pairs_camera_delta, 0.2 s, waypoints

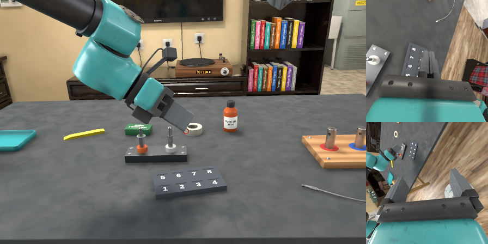R 91 -40 118, 13 42 90, 64 65 -40, 94. L 2 -4 581, 82 54 20, 23 1 -97, 0. Camera 1155, -3 -93 -38

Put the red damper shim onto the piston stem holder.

R: position x=+0 y=+0 z=+0 | L: position x=-17 y=-19 z=+11 rotation rx=-8.0 ry=-0.5 rz=-4.2
